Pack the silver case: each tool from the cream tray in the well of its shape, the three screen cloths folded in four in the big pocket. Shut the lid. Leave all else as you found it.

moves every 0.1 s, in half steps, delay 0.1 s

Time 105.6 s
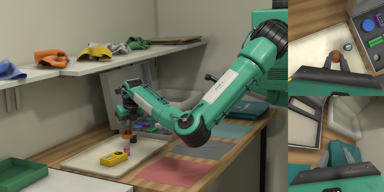C512 R576623764466558574526431567049e681623738 L474631663483593533589500546024e531601568

L572496560500490500500
L576498561500490500500
L577498563500490500500
L578498562501490498500
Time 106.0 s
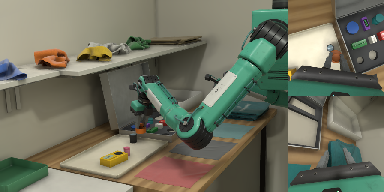C512 R576623764466558574526431567049e681623738 L491630677480593531584500554024e535607579

L576498561501490498500
L576500561500488500500
L575500563500488500500
L572500560500490500500
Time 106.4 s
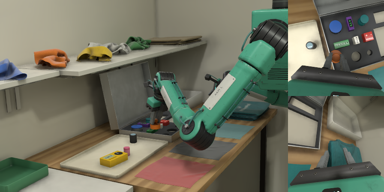C512 R576623764466558574526431567049e681623738 L506630689478593530580500560024e538611588

L568504554500492500500
L557510543500494500500
L541516529
L524522517
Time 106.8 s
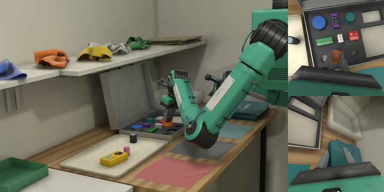C512 R576623764466558574526431567049e681623738 L521632702476593528576500565024e545615601

L511524506
L504520501
L501512498
L501506498
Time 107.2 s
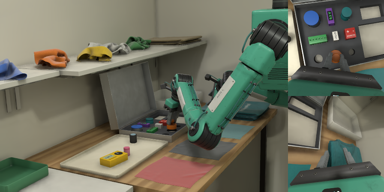C512 R576623764466558574526431567049e681623738 L523637704476593528576500565024e546617601

hold
hold
L501498498
hold
hold
hold
L501498496
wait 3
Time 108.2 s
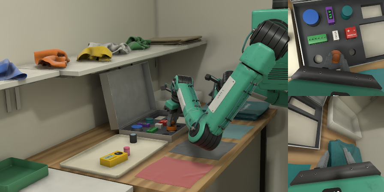C512 R576623764466558574526431567049e681623738 L523638703476593528576500565024e547617601

L501500498
hold
L503502499
L503502499
L503504499
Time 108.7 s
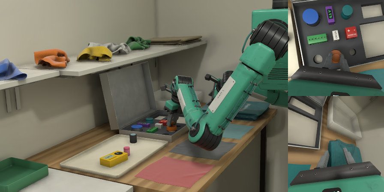C512 R576623764466558574526431567049e681623738 L523638703476593528576500565024e547617601

L501506498
L501506498
L501506498
L501506498
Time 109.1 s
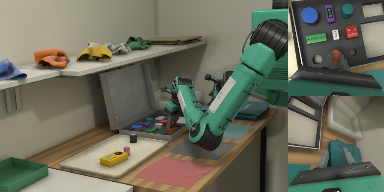C512 R576623764466558574526431567049e681623738 L523640703476593528576500565024e547617600

L503506499
L503506499499498502500
L501504498
L501502498
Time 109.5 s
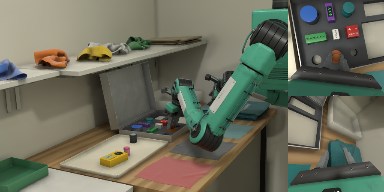C512 R576623764466558574526431567049e681623738 L523641704476593528576500565024e548618600

L501504498
hold
L501498498
L501498498500500500500
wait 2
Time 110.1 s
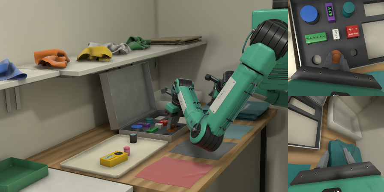C512 R576623764466558574526431567049e681623738 L523641704476593528576500565024e548618600

hold
hold
L501498498500500500511
hold
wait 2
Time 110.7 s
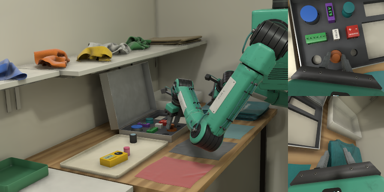C512 R576623764466558574526431567049e681623738 L523641703476593528576500565035e548618600

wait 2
L501496498
L501490498
L501478498
L501466496
L494462494
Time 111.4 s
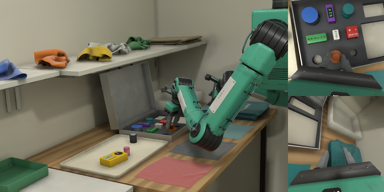C512 R576623764466558574526431567049e681623738 L523639703476593528576500565035e547617601

L481462487
L459472473500498500500
L438482459500496500504
L423492449500494500500
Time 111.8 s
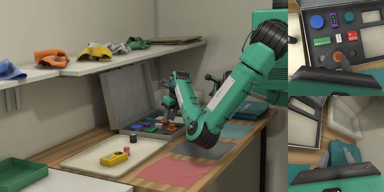C512 R576623764466558574526431567049e681623738 L516632700475593528575500566035e543614598

L414496444502494501500
L410498443502494501500
L410498443500494500505
L413500446500494500500
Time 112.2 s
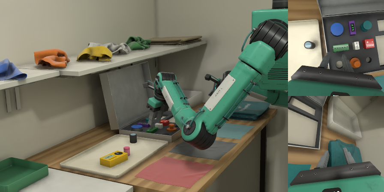C512 R576623764466558574526431567049e681623738 L500631690474593527572500569039e539612591

L417504447
L431512456500496500500
L448524467
L471534481
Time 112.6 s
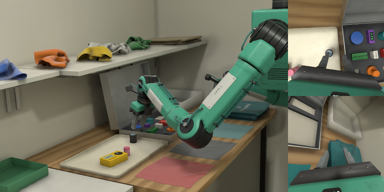C512 R576623764466558574526431567049e681623738 L481634678474593526570499572044e535608584

L485538488
L496534494
L501530498
L502520501
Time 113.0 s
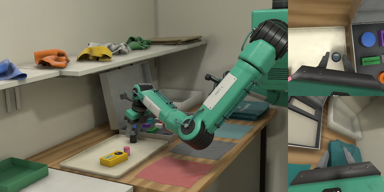C512 R576623764466558574526431567049e681623738 L478641676474593526570499572044e536609583

L503510499
hold
hold
hold
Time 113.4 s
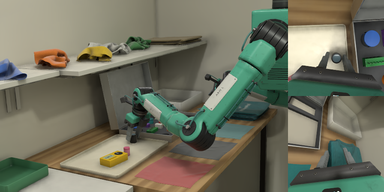C512 R576623764466558574526431567049e681623738 L478644676474593526570500572044e537610582

L502498501500500500495
hold
L503498499500500500495
L503498499
L503500499502500501495
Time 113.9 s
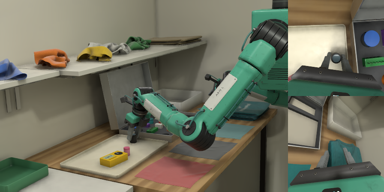C512 R576623764466558574526431567049e681623738 L478644676474593526570500572034e537610583

hold
L503498499500500500495
hold
L500500500500500500495
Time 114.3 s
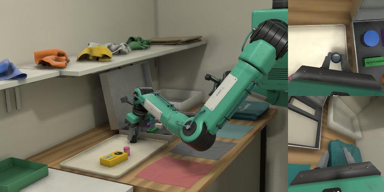C512 R576623764466558574526431567049e681623738 L478644676474593526570499572031e537610582

hold
hold
L501496498
L501492498
L503480499
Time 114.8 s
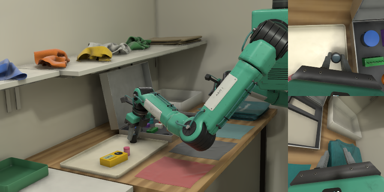C512 R576623764466558574526431567049e681623738 L478644676474593526570499572031e537610582

L504468499
L506458500
L514458503500498500500
L533464509
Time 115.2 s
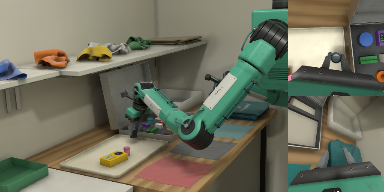C512 R576623764466558574526431567049e681623738 L479637676474593526570499572031e536609583

L553472517500496500500e504504508
L573482522500496500500
L584492526500494500500
L590498528500494500500
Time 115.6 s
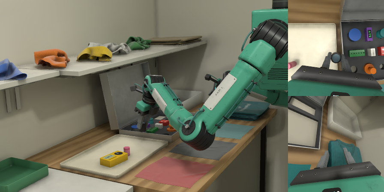C512 R576623764466558574526431567049e681623738 L491632680473593526567499574031e537610584

L589500530500494500500
L580506526499494497500
L567512520
L548520513500498500500
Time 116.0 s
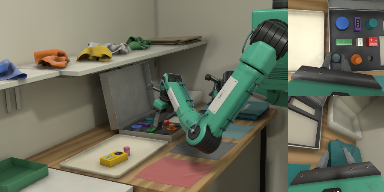C512 R576623764466558574526431567049e681623738 L511633687472593524564499577031e545616590

L527522507
L512522502
L504520499
L501514498
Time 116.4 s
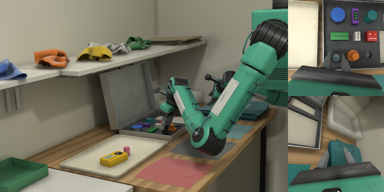C512 R576623764466558574526431567049e681623738 L514638688472593524563500577031e548618590

L501506498
hold
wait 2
L500502500
L499504502
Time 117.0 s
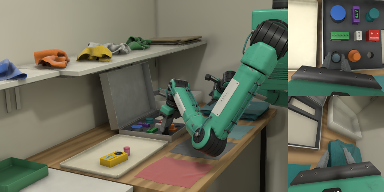C512 R576623764466558574526431567049e681623738 L514639688472593524564499577031e548618589

L502504501
L503504499
L503504499
L501506498
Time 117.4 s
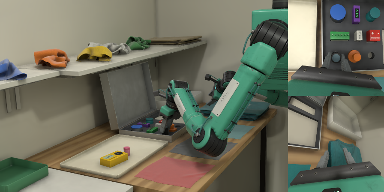C512 R576623764466558574526431567049e681623738 L514641688472593524563500577031e549619589

L501508498
L503508499
L503506499
L503504499
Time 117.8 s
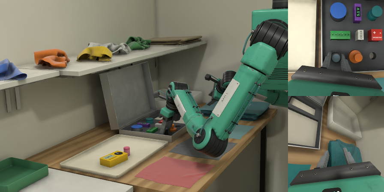C512 R576623764466558574526431567049e681623738 L514643688472593524563499577031e549619589

L501504498
L501504498
hold
L501498498
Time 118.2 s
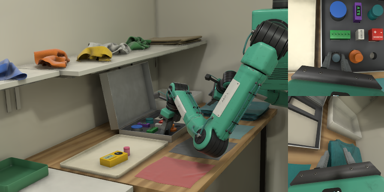C512 R576623764466558574526431567049e681623738 L514643688472593524564499577031e550619589

hold
hold
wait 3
L501498498500500500511
hold
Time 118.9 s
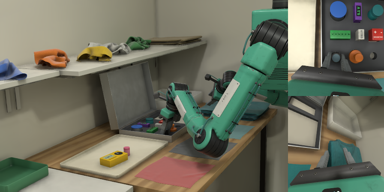C512 R576623764466558574526431567049e681623738 L514643688472593524563499577031e550619589

hold
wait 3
L503496499
L503492499
L500480500
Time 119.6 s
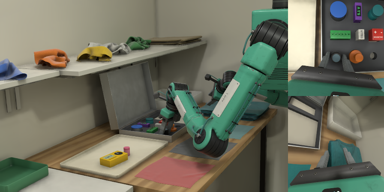C512 R576623764466558574526431567049e681623738 L514643688472593524563500577042e549619589

L501468498
L498462495
L492462487
L477468470
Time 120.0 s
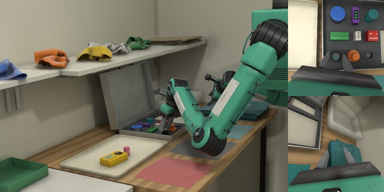C512 R576623764466558574526431567049e681623738 L514637688472593524564499577042e547618589

L465476454
L452486436
L445492427500502500497
L440496424
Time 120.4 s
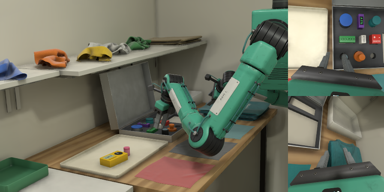C512 R576623764466558574526431567049e681623738 L505632677472593524564499577042e544615579

L439498421
L439500421
L437498420500502500500
L439498421
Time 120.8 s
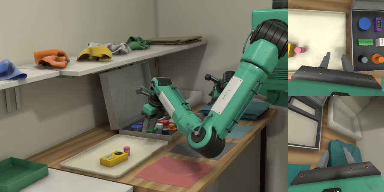C512 R576623764466558574526431567049e681623738 L493632663472593524564499577039e543611569

L440498424499502502497
L441502426
L446506432
L458516445500500500500
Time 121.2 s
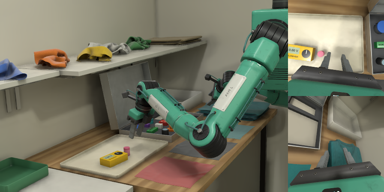C512 R576623764466558574526431567049e681623738 L480633646472593524565500576036e542606557

L470526460
L483530477
L493532489
L501532498
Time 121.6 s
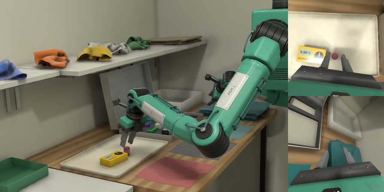C512 R576623764466558574526431567049e681623738 L472639637472593525565499576036e544605551

L503528499
L503516499
L502508501
hold
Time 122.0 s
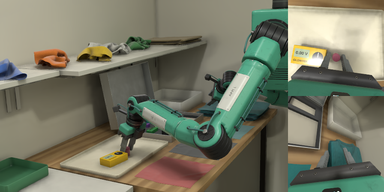C512 R576623764466558574526431567049e681623738 L472644636472593524565500576036e545606552

hold
hold
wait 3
L502496501
hold
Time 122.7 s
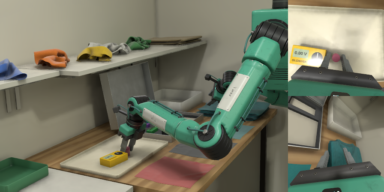C512 R576623764466558574526431567049e681623738 L472644637472593524565500576036e545606552

hold
hold
L500496500500500500495
hold
L500496500500500500495
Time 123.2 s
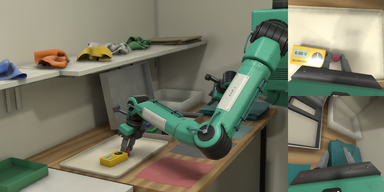C512 R576623764466558574526431567049e681623738 L472644637472593524565500576031e545606552

hold
L502498501500500500495
hold
hold
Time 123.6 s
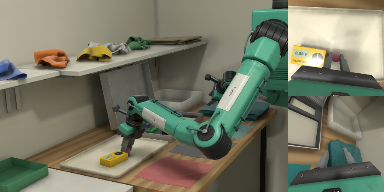C512 R576623764466558574526431567049e681623738 L472644637472593524565500576024e545606552

hold
L503498499500500500495
hold
hold
L503500499500500500504
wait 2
L503496499
L503490499
L500474500
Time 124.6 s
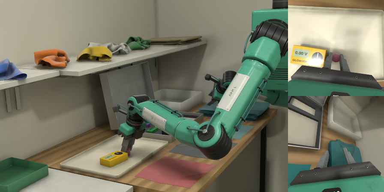C512 R576623764466558574526431567049e681623738 L472644637473593524565500576024e545605552

L501462503
L509458510
L517458519500502500500
L527464537
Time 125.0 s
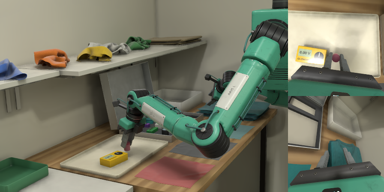C512 R576623764466558574526431567049e681623738 L473637637472593524565500576024e543604552

L540472555500502500500
L551482567500504500500
L557490578
L560494583500504500500
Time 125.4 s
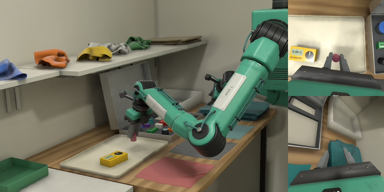C512 R576623764466558574526431567049e681623738 L480632648473593525567500574024e541606558

L562498583500504500500
L563498586502506501500
L565498587502506501500
L564498584500504500500
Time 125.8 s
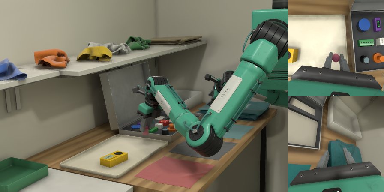C512 R576623764466558574526431567049e681623738 L495631669474593526570499572024e541612575

L564498584500504500500
L563498586500506500500e502508573
L563500586e504506573
L563498586500504500500
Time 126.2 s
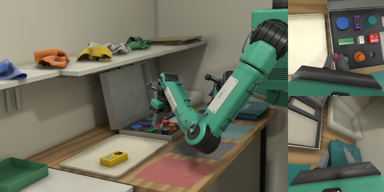C512 R576623764466558574526431567049e681623738 L507631685474593527572500569024e542614587

L564498584501506498500
L562498583
L560500581502504501500
L555506573
